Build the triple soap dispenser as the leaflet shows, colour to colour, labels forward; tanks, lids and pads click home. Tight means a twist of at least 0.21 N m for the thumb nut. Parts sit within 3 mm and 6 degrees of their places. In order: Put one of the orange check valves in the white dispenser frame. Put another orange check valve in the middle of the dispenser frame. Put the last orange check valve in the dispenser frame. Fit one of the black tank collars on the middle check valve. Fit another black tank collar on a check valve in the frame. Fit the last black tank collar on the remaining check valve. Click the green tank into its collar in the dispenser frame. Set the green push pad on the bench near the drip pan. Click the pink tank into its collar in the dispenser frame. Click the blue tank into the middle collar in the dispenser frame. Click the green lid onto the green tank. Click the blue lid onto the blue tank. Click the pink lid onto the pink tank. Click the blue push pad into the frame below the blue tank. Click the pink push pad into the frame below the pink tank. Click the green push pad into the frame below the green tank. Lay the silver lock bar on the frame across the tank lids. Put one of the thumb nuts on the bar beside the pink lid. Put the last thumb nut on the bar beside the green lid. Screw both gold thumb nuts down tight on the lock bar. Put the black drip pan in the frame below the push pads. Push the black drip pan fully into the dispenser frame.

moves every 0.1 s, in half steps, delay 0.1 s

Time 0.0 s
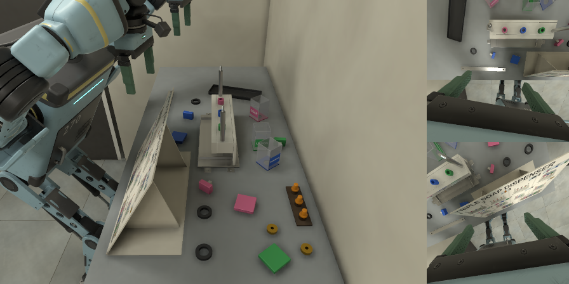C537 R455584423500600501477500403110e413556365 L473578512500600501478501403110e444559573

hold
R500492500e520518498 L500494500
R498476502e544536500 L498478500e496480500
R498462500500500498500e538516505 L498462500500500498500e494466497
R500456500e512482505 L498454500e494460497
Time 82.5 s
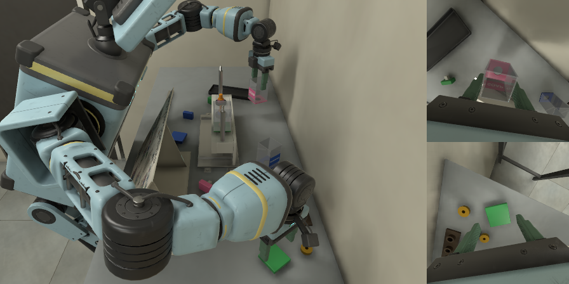C537 R538659352500600500419500441078e474588314 L544632519500600500539500408057e478576559

L433430472499526502500e470466515
L423448467500524500500e469478519
L412470465502524501500e467490523
L407488462499524502500e470496522
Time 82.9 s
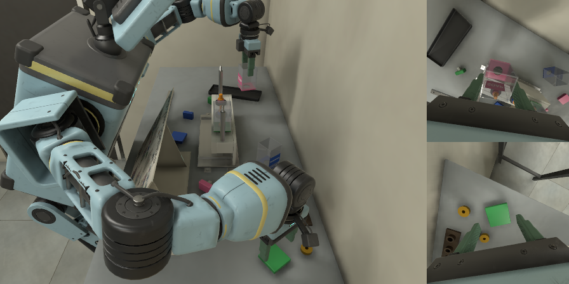C537 R538659352500600500419500441078e474588314 L530617513500600500520500402057e471569563

L411504463499522502500e472498520
L422516468499520502500
L446524478499514502500
L473528487499508502500
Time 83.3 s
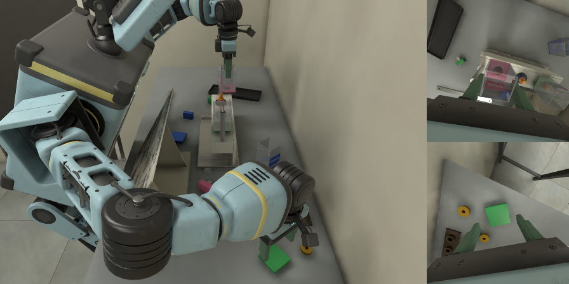C537 R538659352500600500419500441078e474588314 L510616506500600501503501400057e465569568

L491530495
L498528499
L500516500
hold
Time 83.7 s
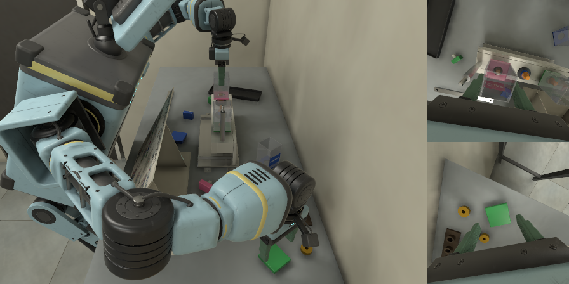C537 R538659352500600500419500441078e474588314 L507623504499600501499501400057e465571569

hold
L500500500
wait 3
L496502501500500494500
L492506499500500487500
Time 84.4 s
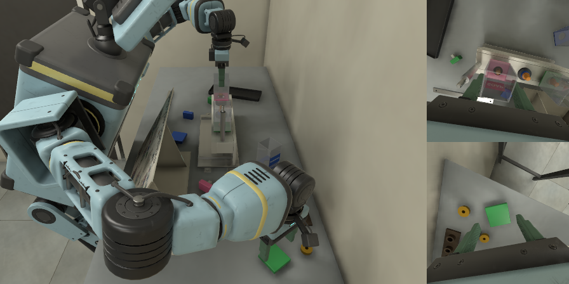C537 R538659352500600500419500441078e474588314 L506623504500600500499500400057e465572569

L490506499499500485500
L490506499499500485500
L494506500
L500506500
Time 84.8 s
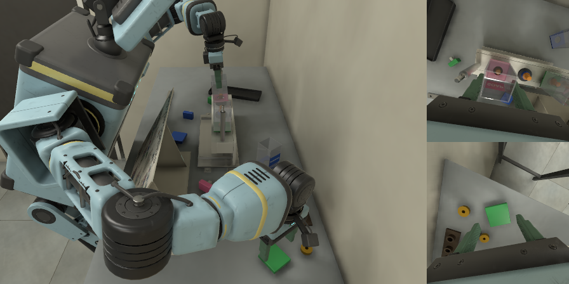C537 R538659352500600500419500441078e474588314 L504625504511599500499500400057e461573572

L504506501
L506504500
L506502500501500504500
L508502501501500509500
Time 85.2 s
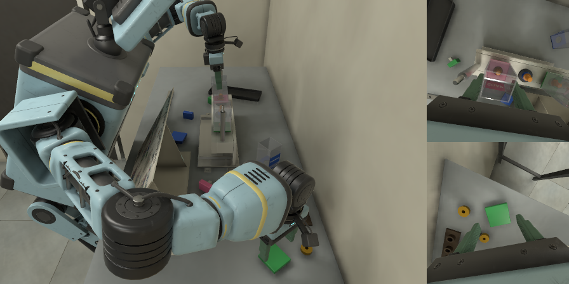C537 R538659352500600500419500441078e474588314 L505626504510600500499500400057e461574572

L508506501500500513500
L508508501500500513500
L504504499
hold
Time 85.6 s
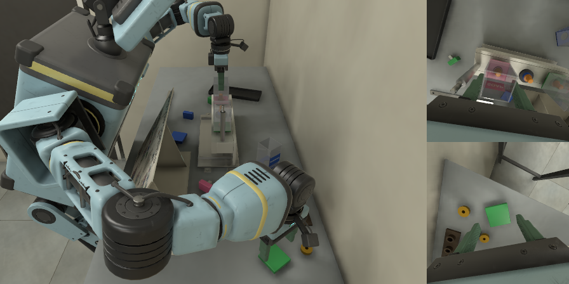C537 R538659352500600500419500441078e474588314 L506627504500600500499500400057e465574570

hold
L500512500
L502526501e500502500
L502532501
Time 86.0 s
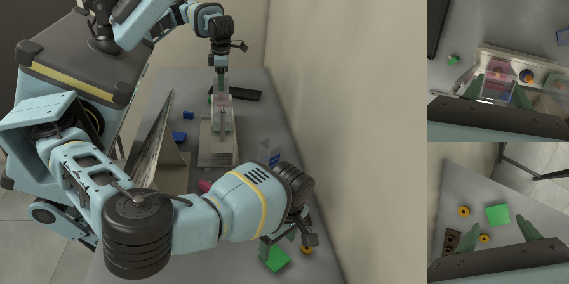C537 R538659352500600500419500441078e474588314 L506628504500600500499500400057e465574569

L502540501
L502542501
hold
L501530503
